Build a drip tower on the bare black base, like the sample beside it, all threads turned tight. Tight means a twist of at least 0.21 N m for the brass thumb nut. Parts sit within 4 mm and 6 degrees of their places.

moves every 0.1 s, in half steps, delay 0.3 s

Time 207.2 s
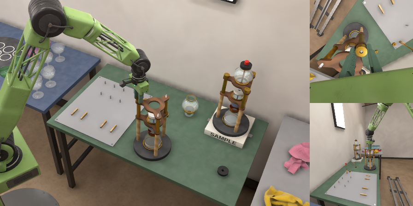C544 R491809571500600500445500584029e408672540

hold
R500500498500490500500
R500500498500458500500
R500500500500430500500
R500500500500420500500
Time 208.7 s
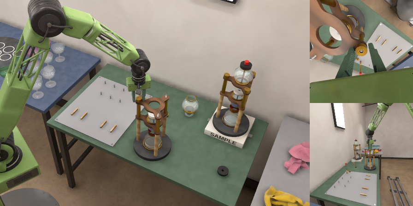C544 R491809572500600500407500464038e407672539

R500500500500418500500
R502500500500418500500
R500500500500418500500
R500500500498418500500
R500500500498418500500
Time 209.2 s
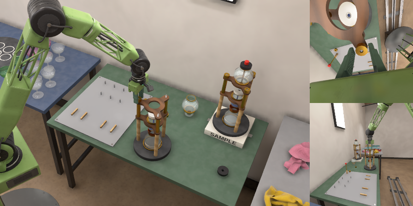C544 R491809572500600501458501409038e407672539

R500500500500418500500
R500500500500418500500
R500500500500418500500
R500500500500418500500
R500500500500418500500
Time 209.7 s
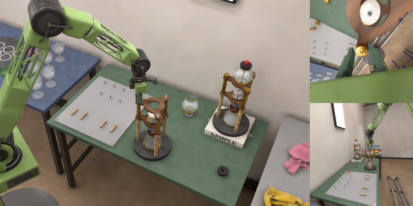C544 R491809572500600500533500406038e408672539

R500500500500418500500
R500500500500418500500
R500500500500418500500
R500500500500418500500
R500500500500418500500
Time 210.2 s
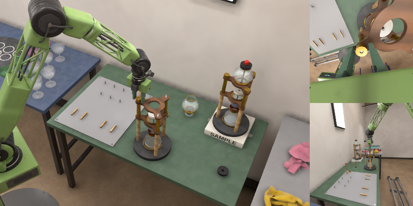C544 R491809572500600500589500455038e408672539

R500500500500418500500
R500500500500418500500
R500500500500418498500
R500500500500418498500
R500500500500418500500
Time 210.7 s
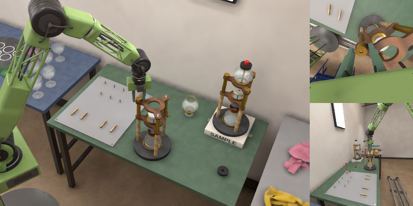C544 R491809572499600500595500530038e408672540

R500500500500418500500
R500500500500418500500
R500500500500436500500
R500500500500468500500
hold
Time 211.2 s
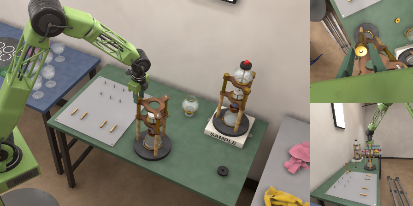C544 R491809572500600500548500588038e408672540

hold
R500502500500502500482
hold
hold
hold
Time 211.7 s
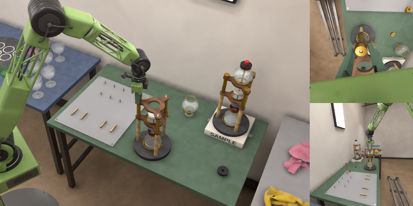C544 R491809572500600500520500598038e408672540

hold
hold
R500500500500506500500
R500500500500534500500
R500500500500564500500
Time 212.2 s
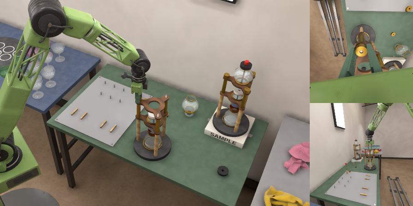C544 R491809571500600500520500598029e408672540

R500498500500580500500
R500498500500582500500
R500498500500582500500
R500498502500582500500
R500498502500582500500
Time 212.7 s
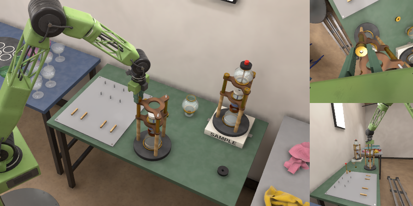C544 R491809571500600500569500573029e408672540

R500498500500582500500
R500498500500582500500
R500498500500582500500
R500498502500582500500
R500498502502582500500
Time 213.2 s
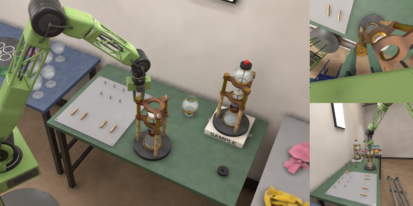C544 R491809571500600500600500504029e408672540

R500498500502582500500
R500498500500582500500
R500498502500582500500
R500498502500582500500
R500498500502582500500
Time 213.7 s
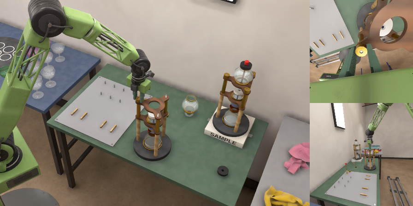C544 R491809571500600500580500440029e408672539

R500498500502584500500
R500498502502584500500
R500498502502582500500
R500498502502582500500
R500498502502582500500
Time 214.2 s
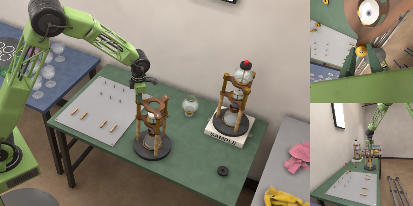C544 R491809571501600500515500401029e408672539

R500498502502582500500
R500498502502582500500
R500498502502582500500
R500498502502582500500
R500498502502582500500
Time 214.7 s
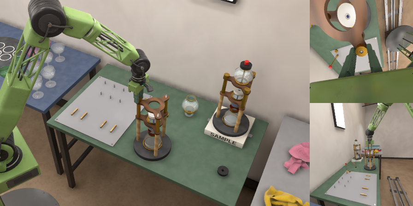C544 R491809571500600500442500419029e408672540

R500498502502582500500
R500498502502582500500
R500498502500584500500
R500498502500584500500
R500498502500582500500
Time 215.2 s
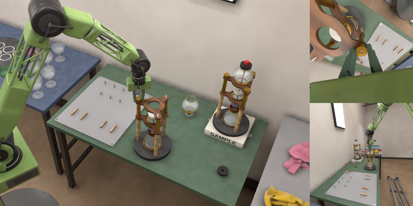C544 R491809571500600500402500482029e408672540

R500498502500582500500
R500498502500582500500
R500498502500582500500
R500498502500570500500
R500496500500538500500
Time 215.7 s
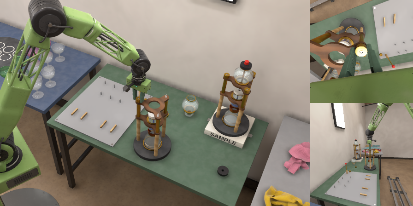C544 R491809571500600500421500562029e408672540

hold
hold
R500496502500500498510
R500496502500500498509
hold
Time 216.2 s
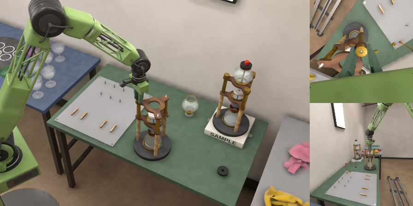C544 R491809571500600500445500584029e408672540

hold
R500500498500498500500
R500500500500472500500
R500500500500438500500
R500500500500420500500
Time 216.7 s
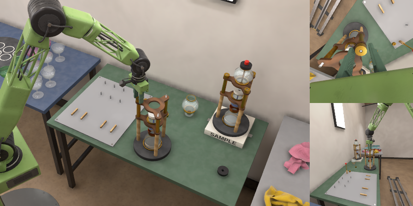C544 R491809572501600500445501584038e407672540

R500500500500418500500
R500500500500418500500
R500500500500416500500
R500500500500416500500
R500500500500418500500
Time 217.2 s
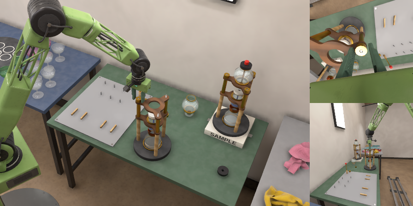C544 R491809572501600500407501537038e407672539

R500500500500418500500
R500500500500416500500
R500500500500416500500
R500500500500418500500
R500500500500418500500
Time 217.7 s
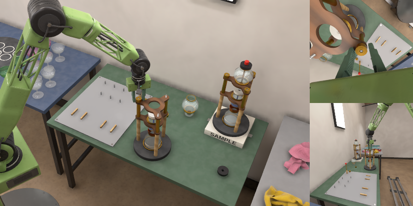C544 R491809572501600501408501461038e407672539

R500500500500416500500
R500500500500416500500
R500500500500418500500
R500500500500418500500
R500500500500416498500
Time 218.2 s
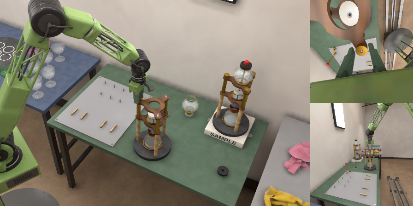C544 R491809572500600501462501408038e407672539

R500500500500416498500
R500500500498418500500
R500500500498418500500
R500500500500416500500
R500500500500416500500
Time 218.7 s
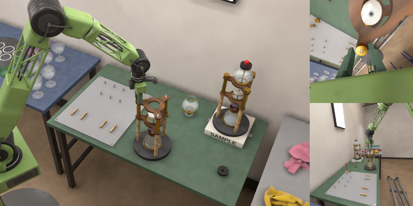C544 R491809572500600501538501407038e407672539

R500500500500418500500
R500500500500418500500
R500500500500438500500
R500500500500472500500
R500500500
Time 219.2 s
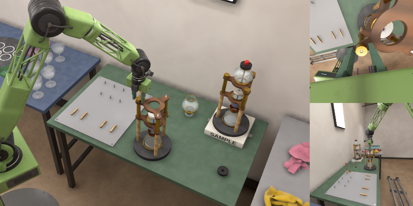C544 R491809572500600500592500460038e408672539

hold
R500502500500500500482
hold
R500500500
hold
